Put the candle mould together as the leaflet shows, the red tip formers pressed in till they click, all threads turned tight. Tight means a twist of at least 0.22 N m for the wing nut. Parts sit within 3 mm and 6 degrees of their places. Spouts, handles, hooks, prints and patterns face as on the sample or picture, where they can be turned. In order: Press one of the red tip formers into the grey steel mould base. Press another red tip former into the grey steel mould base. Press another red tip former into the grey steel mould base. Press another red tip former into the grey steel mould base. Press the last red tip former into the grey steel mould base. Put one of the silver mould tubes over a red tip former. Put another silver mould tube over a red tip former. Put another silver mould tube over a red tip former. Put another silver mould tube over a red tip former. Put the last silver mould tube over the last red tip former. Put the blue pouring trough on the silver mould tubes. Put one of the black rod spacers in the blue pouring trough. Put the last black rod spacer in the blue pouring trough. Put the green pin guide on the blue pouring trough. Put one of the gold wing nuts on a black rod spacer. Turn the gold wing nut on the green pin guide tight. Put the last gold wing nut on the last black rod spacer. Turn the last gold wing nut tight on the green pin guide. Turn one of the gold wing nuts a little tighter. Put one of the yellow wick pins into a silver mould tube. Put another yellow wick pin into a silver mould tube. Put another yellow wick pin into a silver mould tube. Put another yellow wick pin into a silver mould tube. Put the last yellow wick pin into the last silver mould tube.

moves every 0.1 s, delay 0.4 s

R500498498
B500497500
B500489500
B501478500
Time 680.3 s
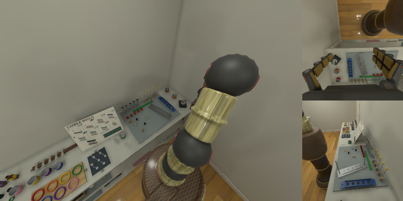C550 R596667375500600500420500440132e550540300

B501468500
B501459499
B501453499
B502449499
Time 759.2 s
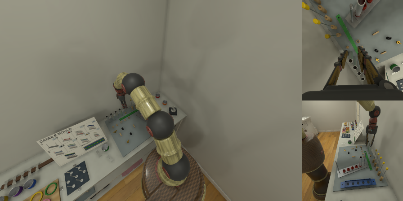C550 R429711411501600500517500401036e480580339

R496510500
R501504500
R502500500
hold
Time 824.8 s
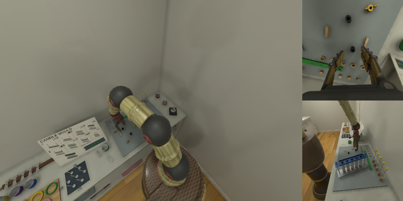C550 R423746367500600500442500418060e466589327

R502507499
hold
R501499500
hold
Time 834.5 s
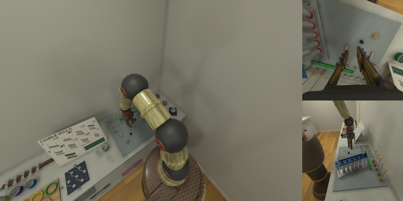C550 R449729363501600501444501417029e485569322

R501513496
R501504499
hold
hold
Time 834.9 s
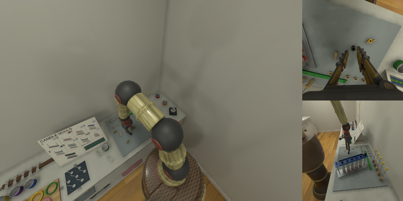C550 R447744354501600501444501417029e477577322

hold
hold
R502499501
R502499502
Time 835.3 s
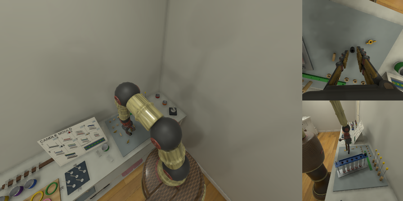C550 R447746353500600501444501417029e476580323

hold
hold
hold
hold
hold
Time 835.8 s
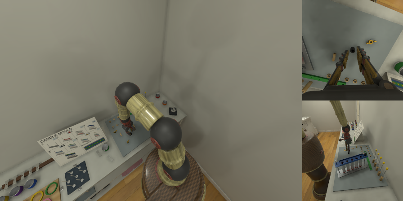C550 R447746353500600500444500417029e476580324

hold
R501501499
R501504499
R501509499
R501512500
R501511500
R501507500
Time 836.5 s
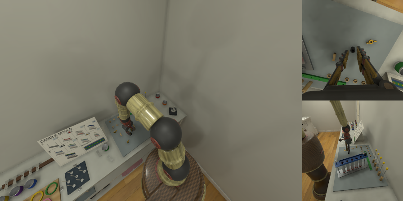C550 R447746353500600501444500417029e476581324

hold
R502499499
hold
hold
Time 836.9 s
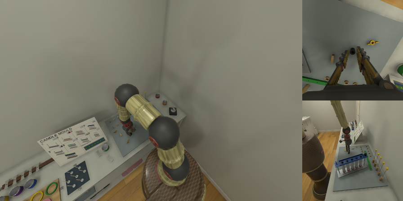C550 R447751353500600500444500417029e474585325

R501499500500500500485
R501500500
hold
hold
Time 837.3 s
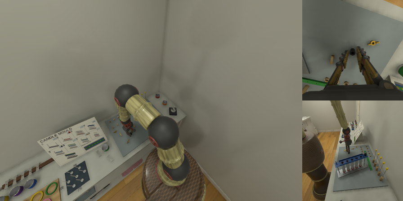C550 R447752353500600500444500417029e474585326

hold
hold
hold
hold
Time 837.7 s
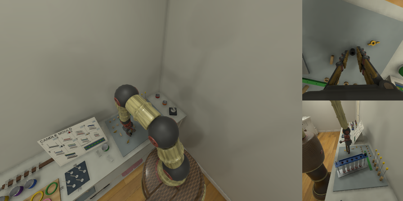C550 R447753353500600500444501417029e473586326

R501498500500500500496
hold
R501494500
R503489500
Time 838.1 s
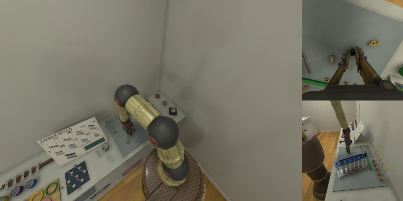C550 R447753353500600500444501417018e473586326

R507481502
R514474504
R524468508
R533465511500499500500
R539464513
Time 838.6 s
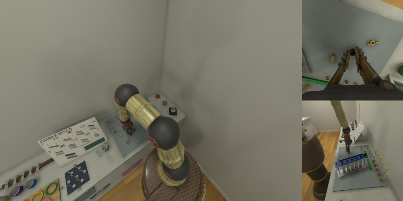C550 R448750353500600501444501417018e474584325

R542464514
R543465515
R543467515
R544468515499499499500
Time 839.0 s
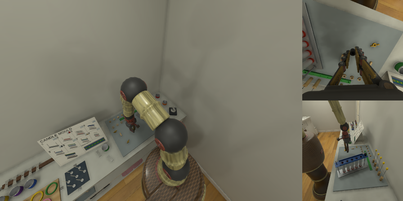C550 R458737357499600501445500417018e484574323

R544468515
R544467516500499499500
R544467515
R544467515
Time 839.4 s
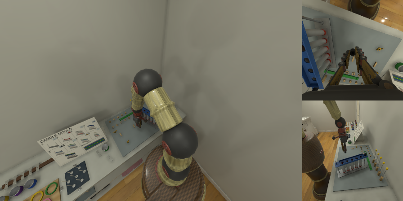C550 R474724363499600501445500417018e498563321

R544468515
R543471515
R542473515500499499500
R537480512
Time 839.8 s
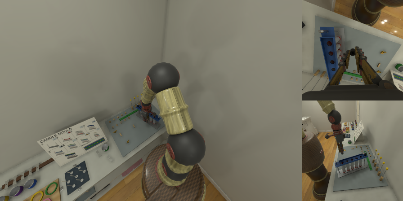C550 R492710369499600500446500416018e511554316

R529486510
R519496506
R510501504
hold
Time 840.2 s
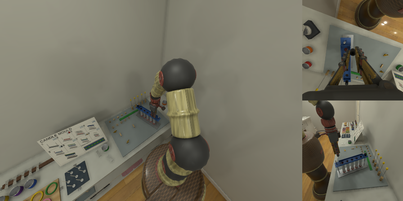C550 R509699375499600500447500415018e521549312

hold
hold
hold
hold
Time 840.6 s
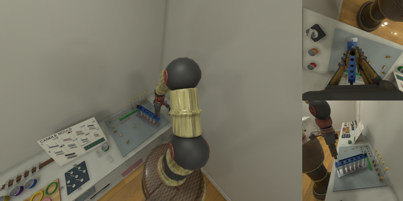C550 R516698378500600500447500415018e524548312

R500499499
hold
hold
R500499498
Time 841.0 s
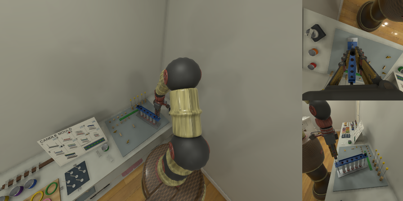C550 R516698378500600500447500415018e524548312

R499499497
hold
hold
hold
hold
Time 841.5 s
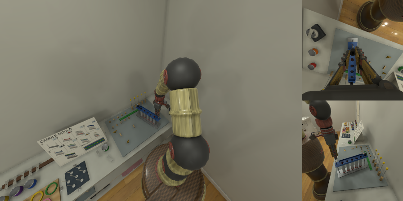C550 R516698378500600500447500415018e524548312

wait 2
R503501498
R505504497
R505507496
R504508496
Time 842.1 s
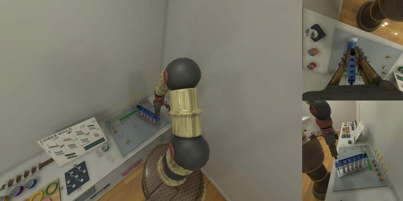C550 R516699378500600500447500415018e524548312

R503507497
R501506498
R500508499
R500512498
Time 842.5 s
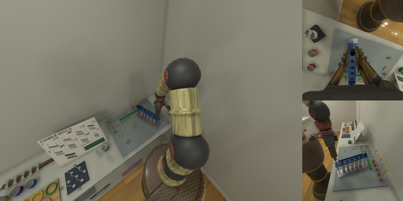C550 R517701377500600500447500416018e524549313

R500515499
R500516499
R500516498
R500514498
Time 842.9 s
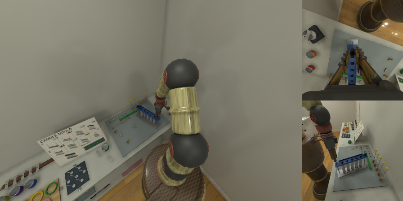C550 R518705377500600500447500415018e524551315

R500510498
R500507498
hold
hold
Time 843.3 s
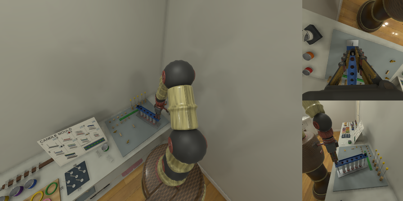C550 R518712377500600500447500415018e524554320

hold
hold
hold
hold
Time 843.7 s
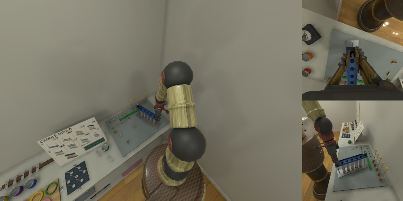C550 R518715377500600500447500415018e524556322

hold
hold
R501498498500500500515
R501497498
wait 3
R499498499
R499494499
R500489499
R500481499
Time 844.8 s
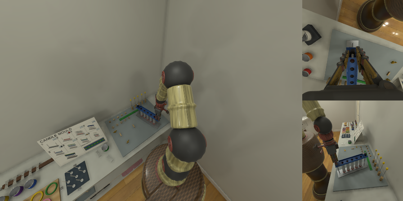C550 R518715377500600500447500415029e524556322

R500476498
R499474498
R498475499500499500500
R491479503500496500500
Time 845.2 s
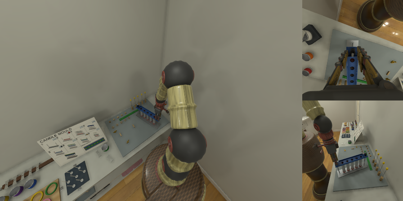C550 R518713377500600500447500415033e524555321

R482484509500492500500
R470490514500488499500
R463494517499484500500
R458497520500482500500
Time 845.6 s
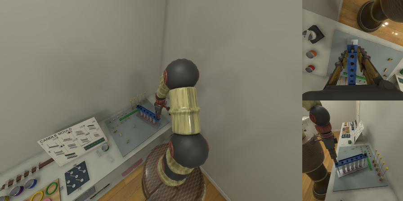C550 R518704377500600501447500415033e524550315

R457499521500481500500
R456500521500481501500
R456501520500481501500
R457502521501481501500
